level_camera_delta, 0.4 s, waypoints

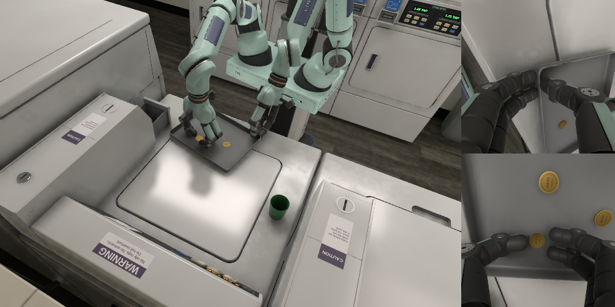R -65 731 700, 0 100 0, 79 0 -61, 27, tips 0 -26 159, 15 24 160, -15 24 160. L 133 712 728, -26 91 -32, -58 -42 -70, 1, tips 0 14 176, 15 -10 177, -15 -10 177. Camera 737, 4 75 66, 100 -6 0

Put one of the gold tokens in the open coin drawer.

R499500501500500500487t500506500i500492500m500493500 L500500500500500500499t500492497i500507497m500506498
